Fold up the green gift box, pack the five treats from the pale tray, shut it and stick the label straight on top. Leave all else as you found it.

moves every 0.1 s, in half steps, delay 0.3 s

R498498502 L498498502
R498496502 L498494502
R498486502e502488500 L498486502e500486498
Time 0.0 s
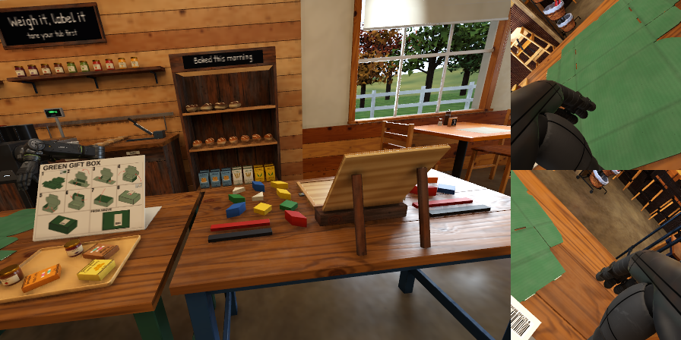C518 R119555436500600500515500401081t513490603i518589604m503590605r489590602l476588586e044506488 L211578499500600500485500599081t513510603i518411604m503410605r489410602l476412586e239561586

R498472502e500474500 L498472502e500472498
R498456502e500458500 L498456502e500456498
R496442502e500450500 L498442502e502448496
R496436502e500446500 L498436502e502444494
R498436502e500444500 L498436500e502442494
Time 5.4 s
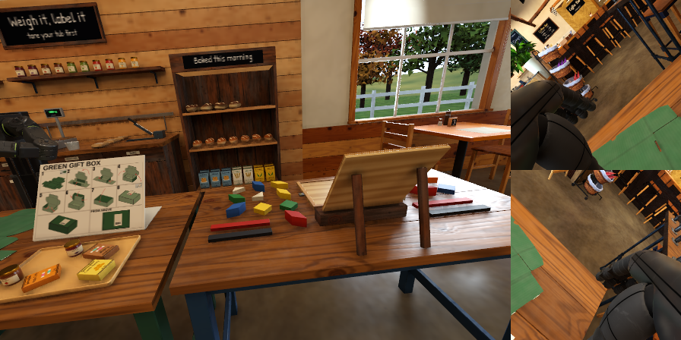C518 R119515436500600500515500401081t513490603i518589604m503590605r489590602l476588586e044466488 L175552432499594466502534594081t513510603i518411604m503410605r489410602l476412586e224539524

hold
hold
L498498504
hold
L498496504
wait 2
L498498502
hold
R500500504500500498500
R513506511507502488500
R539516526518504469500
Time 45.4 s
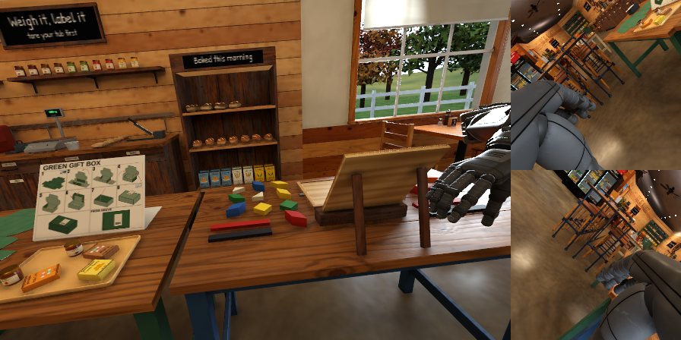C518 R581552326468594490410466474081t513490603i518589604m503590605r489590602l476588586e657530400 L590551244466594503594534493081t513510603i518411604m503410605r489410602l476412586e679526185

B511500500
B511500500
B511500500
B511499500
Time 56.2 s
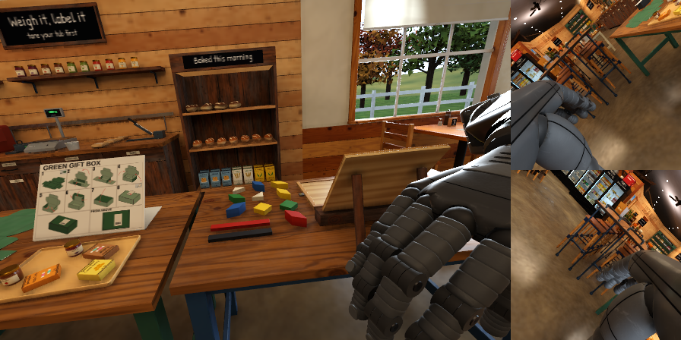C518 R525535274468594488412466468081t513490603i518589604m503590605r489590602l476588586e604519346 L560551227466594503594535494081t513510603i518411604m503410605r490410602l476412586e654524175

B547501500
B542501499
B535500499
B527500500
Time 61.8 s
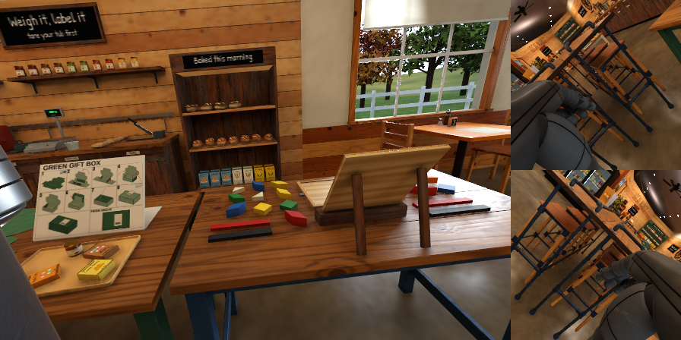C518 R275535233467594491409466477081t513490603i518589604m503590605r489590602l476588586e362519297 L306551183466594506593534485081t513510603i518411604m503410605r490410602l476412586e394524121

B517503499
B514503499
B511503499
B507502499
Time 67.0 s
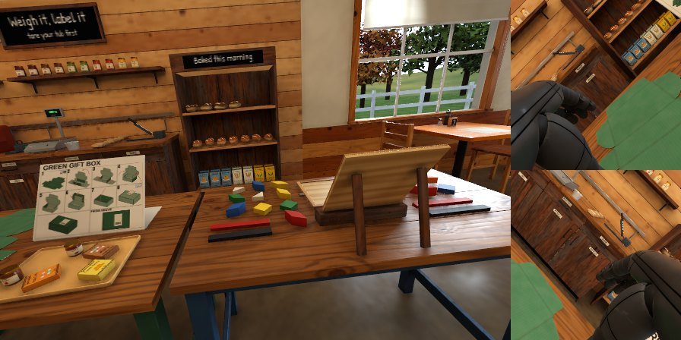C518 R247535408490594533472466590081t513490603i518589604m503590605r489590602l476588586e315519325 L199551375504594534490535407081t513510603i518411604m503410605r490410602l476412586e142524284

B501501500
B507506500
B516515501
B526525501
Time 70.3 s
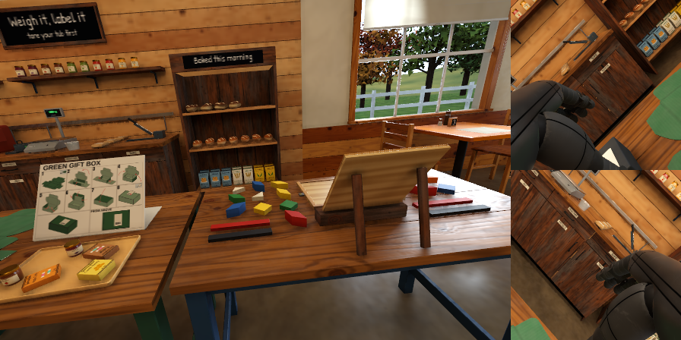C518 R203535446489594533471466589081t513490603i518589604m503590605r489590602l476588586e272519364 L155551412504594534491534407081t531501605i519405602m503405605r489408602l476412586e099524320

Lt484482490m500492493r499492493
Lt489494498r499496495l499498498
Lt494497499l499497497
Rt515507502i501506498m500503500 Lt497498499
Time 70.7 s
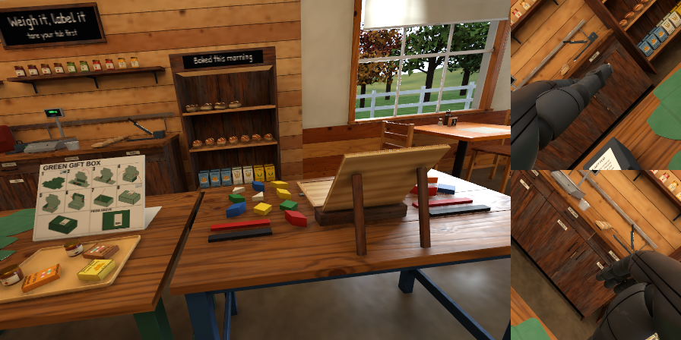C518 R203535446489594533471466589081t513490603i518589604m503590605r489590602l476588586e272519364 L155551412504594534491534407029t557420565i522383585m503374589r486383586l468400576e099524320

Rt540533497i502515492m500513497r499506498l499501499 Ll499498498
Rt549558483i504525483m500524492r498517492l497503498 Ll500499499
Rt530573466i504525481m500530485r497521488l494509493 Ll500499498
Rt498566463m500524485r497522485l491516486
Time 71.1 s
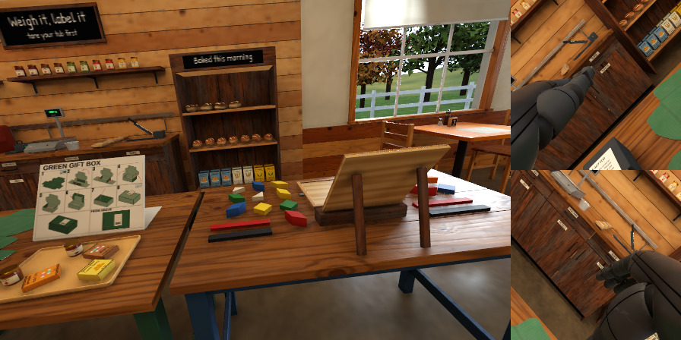C518 R203535446489594533471466589081t516491604i518590604m503590605r489590602l476588586e272519364 L155551412504594534491534407024t547413563i522382585m503371586r485379582l467397572e099524320

Rt484541476i501507493r498512491l493511489
Rt484518490i500503497m500505494r499508493 Ll500499499
Rt489506498i500500499r499504495l499502498
R510504493498500500500t494503499l499503497 L506506502496500500500
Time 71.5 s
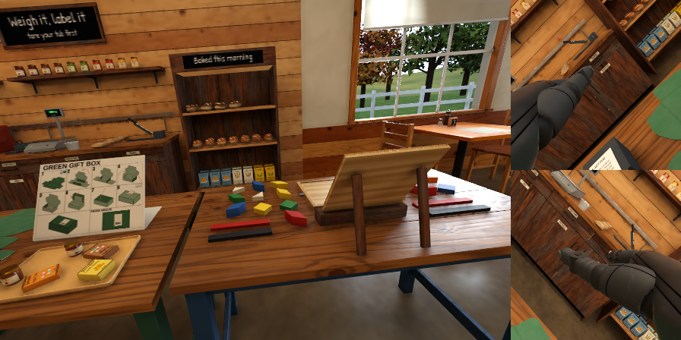C518 R203535446489594533471466589040t565567573i522616587m503623591r486613590l471595580e272519364 L155551412504594534491534407024t546413563i522382585m503371586r485379581l467397572e099524320

R539536476490498497500i500502497 L523550517474504505500l499499498
R576574456478498493500i500503496 L542600534450510509500
R603604442469496490500 L559640549433512512500l500499499
R615616438463496488500t500501499l500499500 L565654553425514514500l500499499
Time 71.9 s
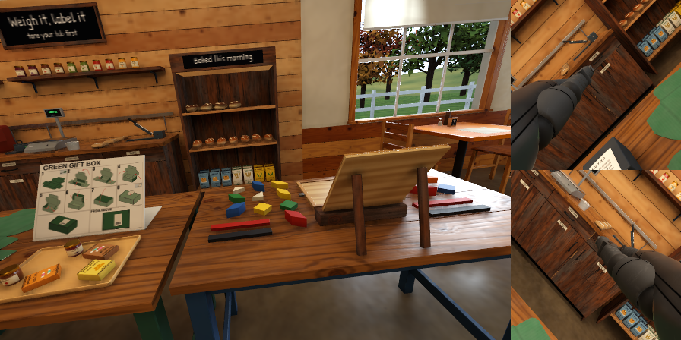C518 R203535446490594532471466589024t547586563i522617585m503628586r485621582l467603572e272520364 L155552412504594534491534406024t546413563i522382585m503371586r485379581l467396571e099524320

R617618434463494488500 L561654547433512514500
R616618430461494486500e586534463 L550646535445512511500l500499499
R614618428463494486500l500502497e582530460 L533638520464508506500
R614618430463496486500t501500500 L518624507482504503500
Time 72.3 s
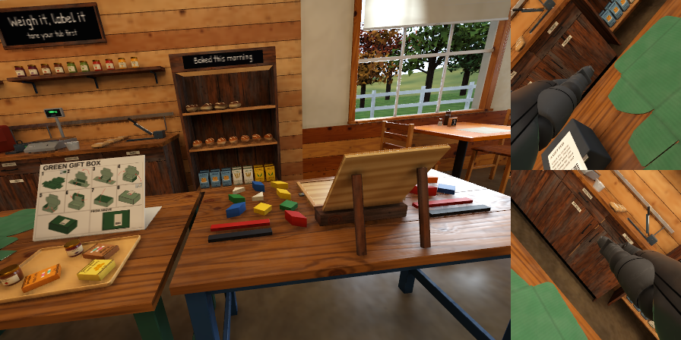C518 R217550438494598519468480593025t547587563i522620581m503628585r485621581l467602573e285527361 L162572419500600501484501401024t546413563i522382585m503371586r485378581l466396571e112527335

R611620432463496488500 L506586500494500502500
R605618436465496488500 L502546498
R585614447472496492500l499502497
R564608461478498493500t499500500 L498504498
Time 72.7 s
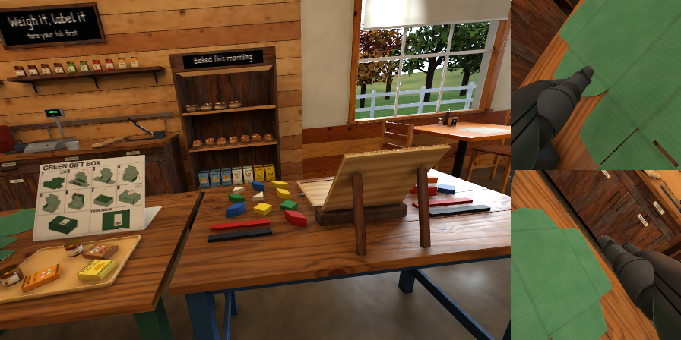C518 R236569427501600499464501593024t547587562i522620581m503628585r485621581l467601574e300532354 L168595423495597475479474406024t546413563i522382584m503371586r485378581l466395570e131534346

R539604476
R517594485t499500500
R506566494498500498500
hold
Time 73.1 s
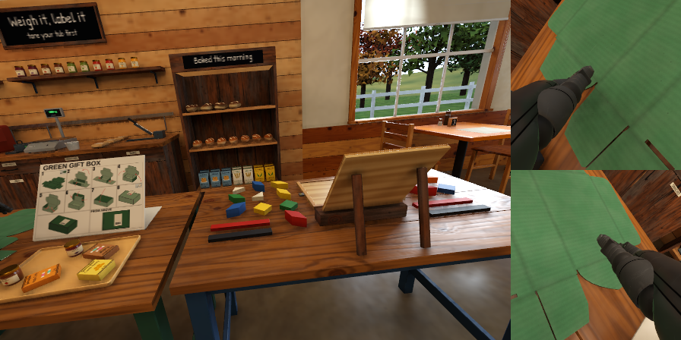C518 R252589417507598482463519591024t547587562i522620581m503628585r485621581l467601574e307538347 L169601423495597475480474406024t546413563i522382584m503371586r485378581l466395570e134537346

hold
hold
Rl500499501
Rl500502498
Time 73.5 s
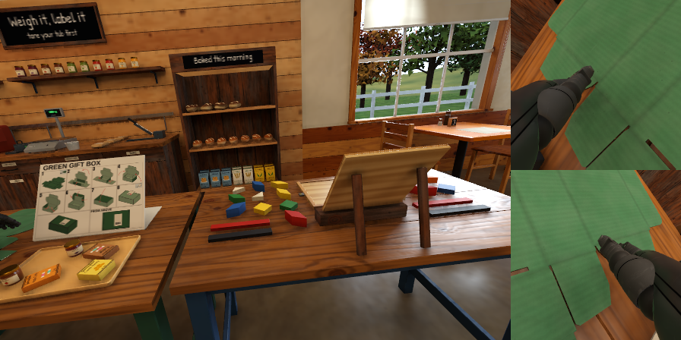C518 R254601416508597479463523590024t547587562i522620581m503628585r485621581l467601574e306542346 L169601423494597475480474406024t546413563i522382584m503371586r485378581l466395570e134537346

hold
R498498498
R496496498l500500499
Rl500500499
hold
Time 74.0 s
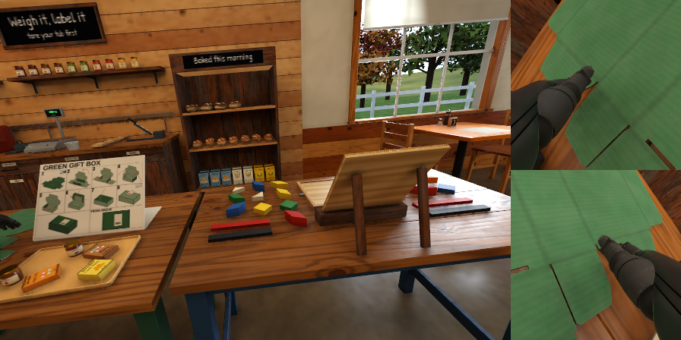C518 R254602416508597479463523590024t546587562i522620581m503628585r485621581l467602573e306543346 L169601423494597475480474405024t546413563i522382584m503371586r485378581l466395570e134537346

hold
hold
R500518496 L502518496
R500536494 L504536494
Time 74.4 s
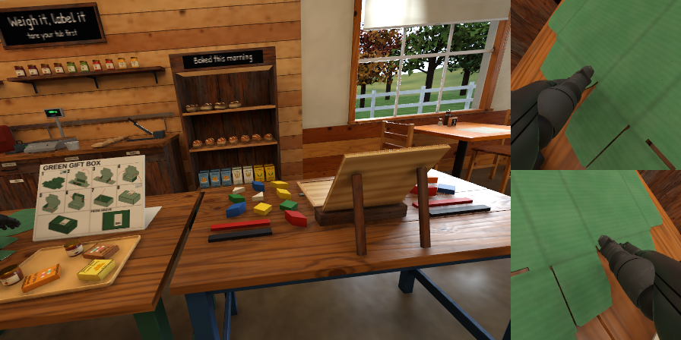C518 R254601416508597479463522590024t546587562i522620581m503628585r485621581l467603571e306543346 L169601423494597475480474405024t546413563i522382584m503371586r485378581l466395570e134537346

R496544492 L508542492
R487536491 L514536491
R479524491e484508507 L521522489e516506503
R474512491 L525512487
R478504495 L521504489m501502502
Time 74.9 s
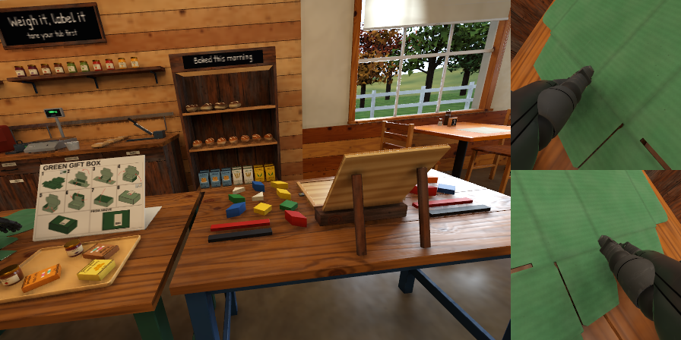C518 R253606415508597479463523590024t546587562i522620581m503628585r485621581l467603571e305544346 L169605423494597475480474406024t546413563i522382584m503371586r485378581l466395570e135539346

hold
Rm501499501 Lm502502501
Lm502500500
Lm503500500
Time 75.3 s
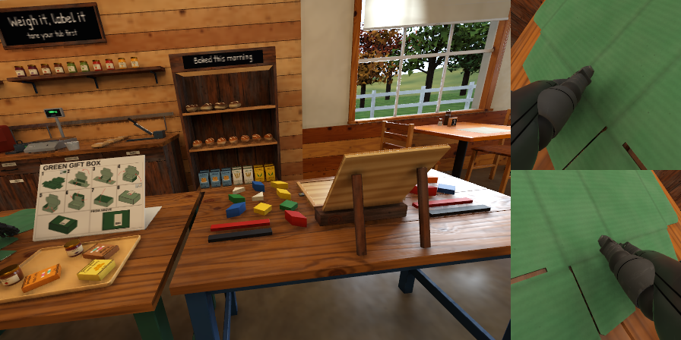C518 R250609414508597479463522590024t546587562i522620581m503628585r485621581l467603571e303546346 L173608421494597475480474405024t546413563i522382584m502371585r485378581l466395570e136540346

Rm501500501 Lm503501501
Li500498497
hold
R500500498m501501499 Lm503502502
hold
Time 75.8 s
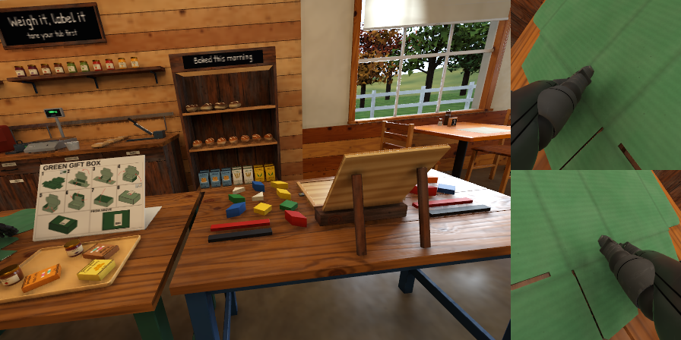C518 R249609414508597479463522590024t546587562i522620581m503628586r485621581l467603571e302546346 L173609421495597475480475405025t546413563i522382584m503370584r485378581l466395570e136540346

Rm502502499
R500500498 Lm503502502
Rm502502498 Lm503502503
Rm501500500 Lm504501502
Lm503502503
R503498486496494498500m500500499 L499498480496504500500
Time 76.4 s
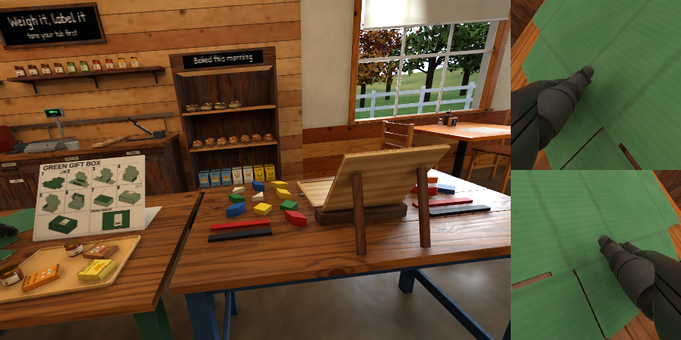C518 R249609414508598479463522590025t546587562i522620581m504630585r485621581l467603571e303546346 L173609421495597475480475405024t546413563i522382584m503370584r485378581l466395570e136540346

R508494468492486496500 L495496452494508500500
R511490447488480495500m500501498 L490494426490512503500m503502502
R513486435486476493500m500499501 L485490411486516505500
R514486433483476491500m501499501 L481488407482520505500m502503503
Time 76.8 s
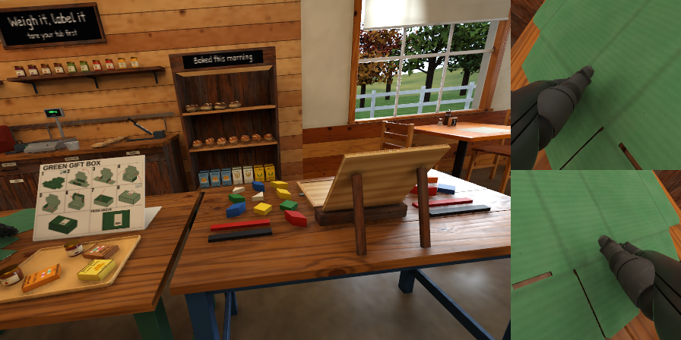C518 R249609414509597479463523590025t546587562i522620581m504630584r485621581l467603571e303546346 L173608421495597475480475405025t546413563i522382584m504370585r485378581l466395570e136540346

R514486433486474493500 L479486409478526507500m501504504
R512490433488476495500m501499501 L479486411478528507500m500504504
R514494431492476496500m501499502 L479488411480530507500m499504504e457482478
R512498429496478498500 L479490409484530505500
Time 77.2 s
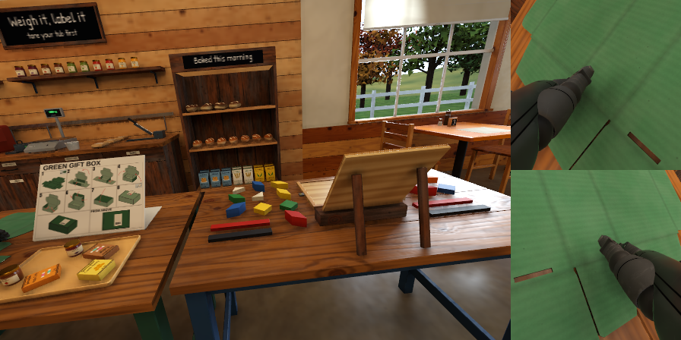C518 R252608405515595474453530583026t546587562i522620581m503631583r485621581l467603571e308544344 L171607408491595471473469409024t546413563i522382584m506370585r485378581l466395570e126540340

R510500427500480500500m500498503 L479494409488528505500
R508502427502484502500m500497504 L481498407494524502500m500504505
R504504426502490504500 L483500407498518500500m500504505
R502504428502494504500m500497504e532492468 L487502409500514498500
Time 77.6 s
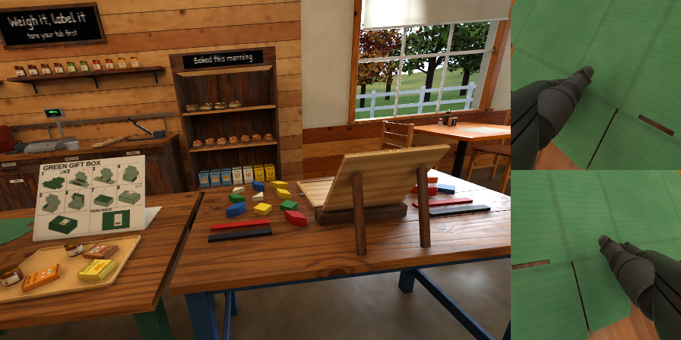C518 R254606394521594472443535574026t546587562i522620581m504631583r485621581l467603571e314543340 L168605394482592464460460417024t546413563i522382584m504371585r485378581l466395570e117537336

R500504432 L489504414500508498500m500503503
R501502436500498502500m501496504 L494506418500504498500
R499504438500500502500m501495505 L496506422500502498500m501502502
R499502450500500502500m501496504 L497504436500502498500
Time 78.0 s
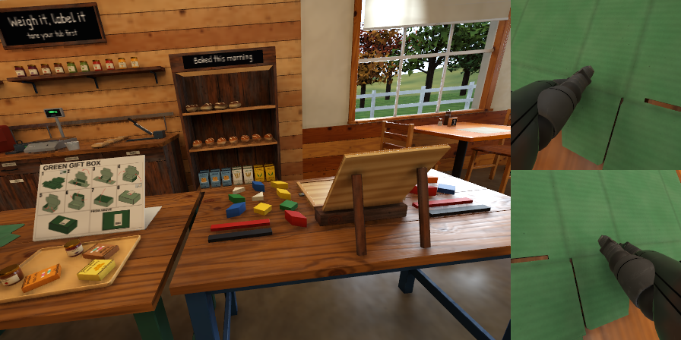C518 R255607382522595476437533571025t546587562i522620581m503630585r485621581l467603571e321542334 L165605379477591466451459423023t546413563i522382584m504372587r485378581l466395570e109536328

R500504468m501498501 L498502460500500498500m502502503
R499502486
Rm502499501
Rm502498503 Lm502502502
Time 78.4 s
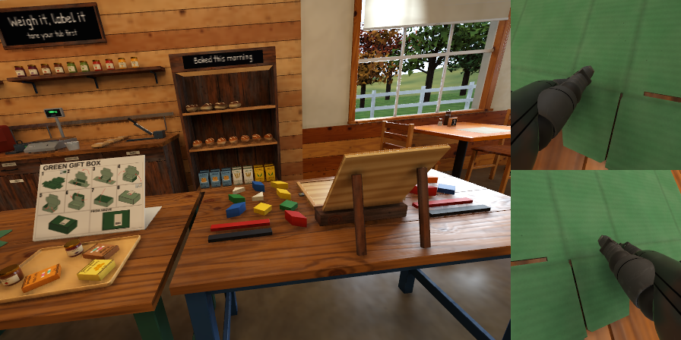C518 R255607372520595477436531571024t546587562i522620581m503628587r485621581l467603571e325541329 L165605366478592468449461424024t546413563i522382584m503372586r485378581l466395570e103536320

hold
R500496498m502499502 L500498496
R500482498m502499501 L500482498
R500462498m502500500 L500462498
R500446500m501500500 L500446500
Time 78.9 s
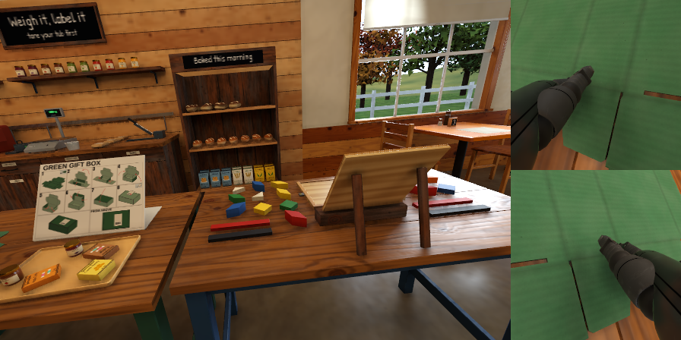C518 R255607371520595477436530571024t546587562i522620581m503628587r485621581l467603571e325541328 L165605364479592468449462423024t546413563i522381584m503371586r485378581l466395570e102536319

R500442498m499501498 L500444498m500499499
R500458498 L500460498m499498498
Rm499501499 L500478498
hold
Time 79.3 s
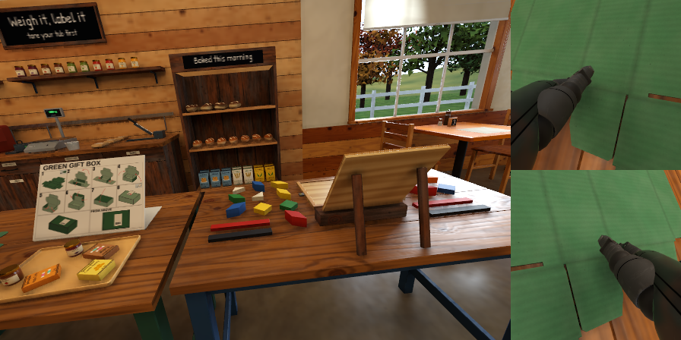C518 R255603371520595477436531571024t546587562i522620581m505628587r485621581l467603571e326540328 L165601364478592468449461423023t546413563i522381584m505373588r485378581l466395570e101534319

hold
L500498498
hold
B496500500
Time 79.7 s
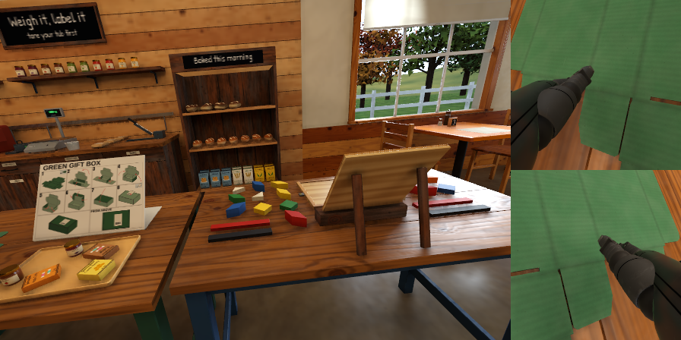C518 R255597371520595477436531571025t546587562i522620581m504629586r485621581l467603571e327538329 L164596364478592468449461424024t546413563i522381584m504371586r485378581l466395570e101532319

B484499500
B469499500
B455498501
B447498501
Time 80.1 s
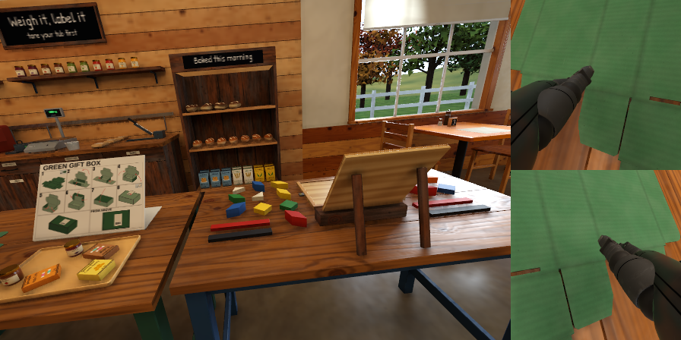C518 R255598370520595476436531570025t546587562i522620581m504629586r485621581l467603571e327538328 L164596363478592467449461424024t546413563i522381584m504371586r485378581l466395570e101532318

B446497501
B452498501
B463498501
B479499500
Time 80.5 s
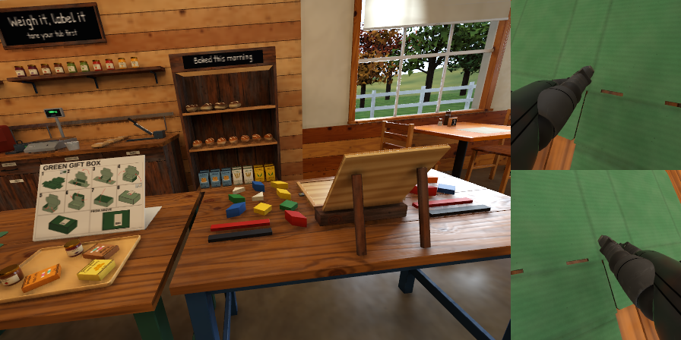C518 R257597350521595477436531571025t546587562i522620581m504629586r485621581l467603571e329537311 L167595343478592468449461423024t546413563i522381584m504371586r485378581l466395570e102532301

hold
hold
hold
hold
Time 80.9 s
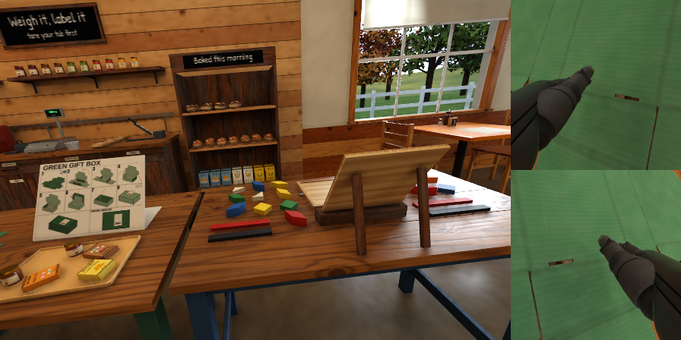C518 R259597336521595477436531571025t546587562i522620581m504629586r485621581l467603571e330538296 L168595330478592468449461423024t546413563i522381584m504371586r485378581l466395570e104532285

hold
hold
hold
hold
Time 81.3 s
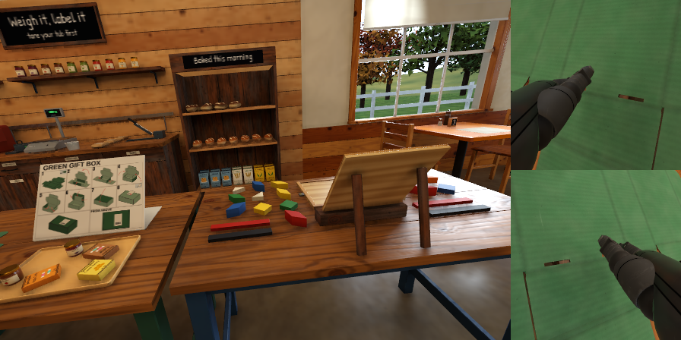C518 R259598338521595477436531570025t546587562i522620581m504629586r485621581l467603571e330538296 L168596331478592467449461423024t546413563i522381584m504371586r485378581l466395570e104532286

hold
hold
hold
R481508475505480510500 L474506545515508485500
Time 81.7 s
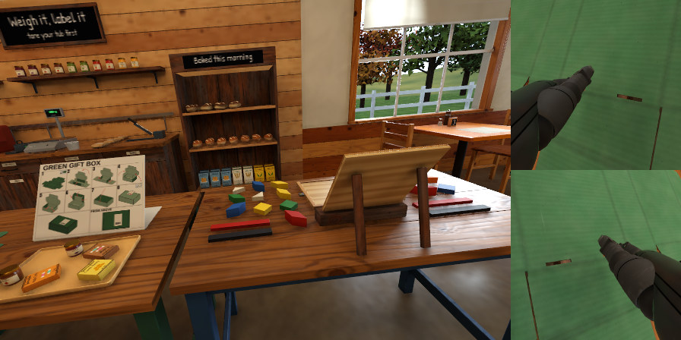C518 R259598338521595477436531570025t546587562i522620581m504629586r485621581l467603571e330538296 L168596331478592467449461424024t546413563i522381584m504371586r485378581l466395570e104532285

R459518454509460520500 L447516595530516470500
R445526437513444527500 L423522632544524458500
R438528431516438531500 L414524645550526453500
R438530429516436533500 L408524651554524453500
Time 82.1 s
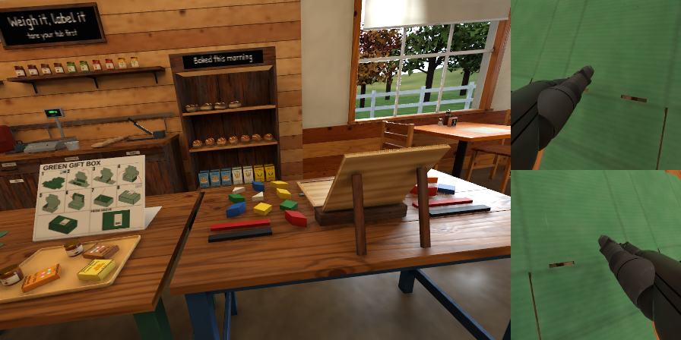C518 R257598336519596479432529567025t546587562i522620581m504629586r485621581l467603571e331538296 L167596334481594471446466423024t546413563i522381584m504371586r485378581l466395570e104532285

R438532429516436533500 L408524655554522455500
R440530433516438531500 L412526649552518457500
R443532437514440531500 L421528636548516461500
R453538446511450525500 L440532609538512468500
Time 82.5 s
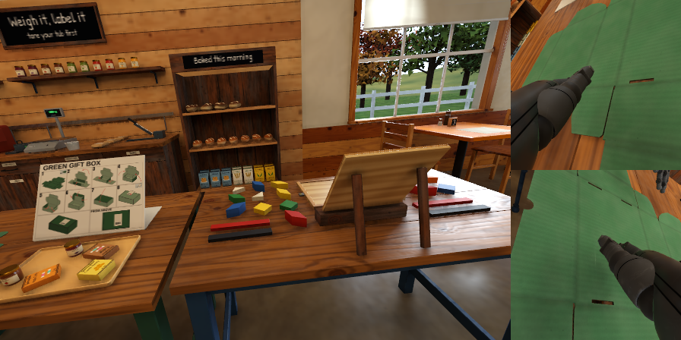C518 R247603325508599492409510540025t546587562i522620581m504629586r485621581l467603571e332540292 L154601359505600497429501429024t546413563i522381584m504371586r485379581l466395570e102534281

R466546460509464520500 L462536582529510476500
R481548477505480512500 L487538553519506487500
R491546488502490506500 L506538534510502493500
R498538496 L511526515
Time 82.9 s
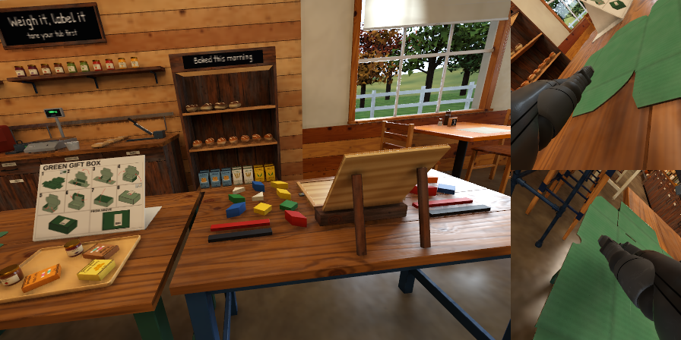C518 R238609316493600500401493509025t546587562i522620581m504629586r485621581l467603571e331544291 L142605381527595519427532440024t546413563i522381584m504371586r485379581l466395570e115546290

R500532500 L510514505
R500528502
R500526502
R500520502r500499501
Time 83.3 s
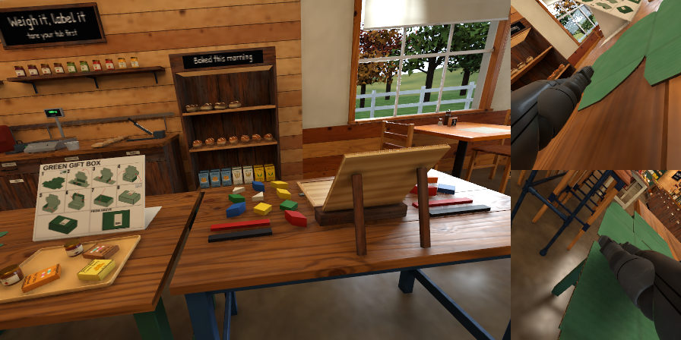C518 R236616314489599500401489502025t546587562i522620581m504629585r485621581l467603571e328547291 L142611387532592524427540444024t546413563i522381584m504371586r485379581l466395570e132548303

Rr500499501
Rm499499501
Rm499499501
Rr500498504
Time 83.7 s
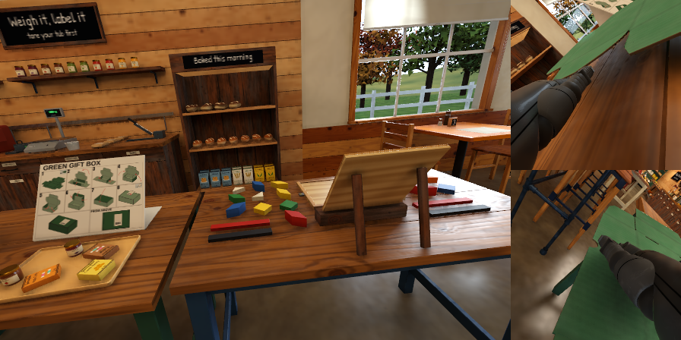C518 R236620314489599500401489502025t546587562i522620581m504629585r485622580l467603571e327549291 L142611388531592524427539444024t546413563i522381584m504371586r485379581l466395570e134548305

hold
Rr500499502 L514500499
L540508506
Rr499499501 L569510512
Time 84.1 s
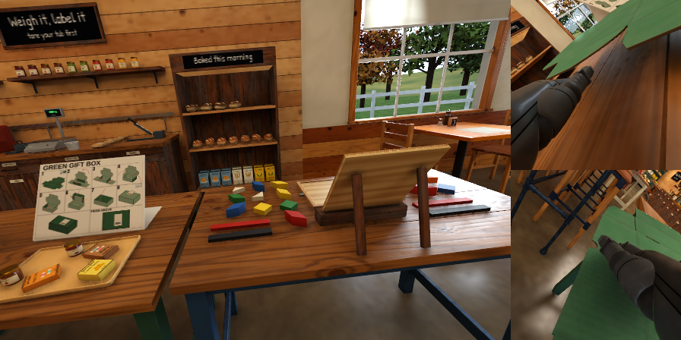C518 R236621315489599501401489502025t546587562i522620581m504629585r485623581l467603571e327549291 L142611388531592524427539444024t546413563i522381584m504371586r485379581l466395570e134548305

L587506517
R500496498r499499501 L585496515502502498500
R500484498r499500500 L565488509506502494500
R504466500 L538480504508502492500m500499499
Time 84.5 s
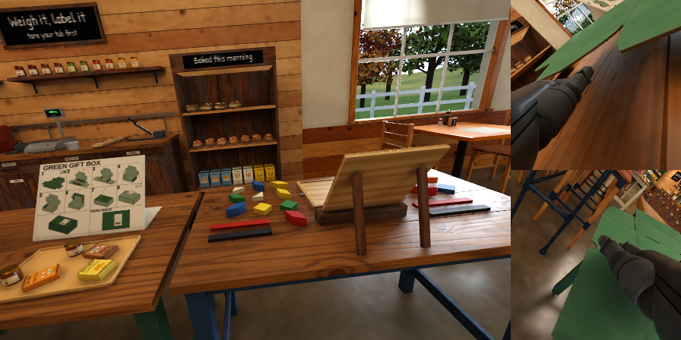C518 R236621315489599501401489502025t546587562i522620581m503629586r486623581l467603571e327549291 L149613389531592524427539444024t546413563i522381584m504371586r485379581l466395570e135549305

R506448508r500499501 L522476501509502489500
R515440527500504502500r500499500 L512478499507502490500
R527444561500512508500r500499500 L508484498m500502502
R537462594501522516500 L504490498504502496500m500501500
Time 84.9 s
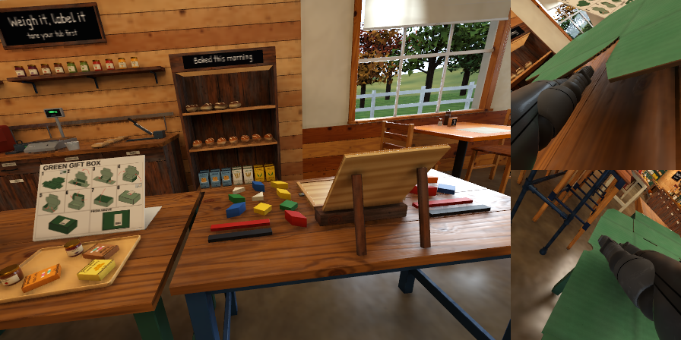C518 R236617315489599501401489502024t546587562i522620581m503628586r485623581l467603571e327548291 L159611392534591526428542445025t546413563i522381584m504370585r485379581l466395570e136552303

R543486622503534522500
R540514618503536524500m500500499 Lm500499499
R531544586505528518500
R519560549503516510500e480534499
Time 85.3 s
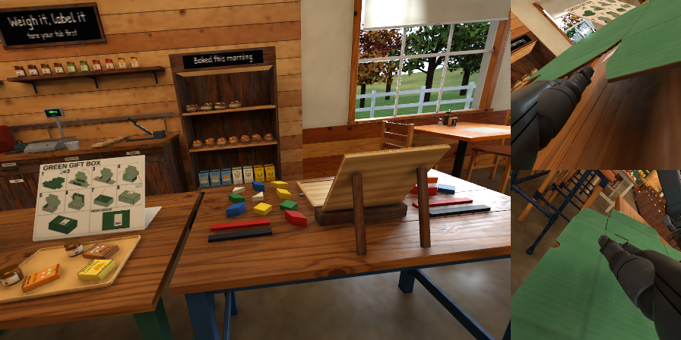C518 R240609326484599502402484510024t546587562i522620581m503628586r485621582l467603571e331543292 L160609392538588528429547447024t546413563i522381584m504372586r485379581l466395570e135552303

R509560520502508504500e480534499
R506550506m500500501r500499501e484526499 Lm500499499
R506542498m500499501r499499501 Lm500500499
R508536496i500499501m499499502l500499501 Lt501499498
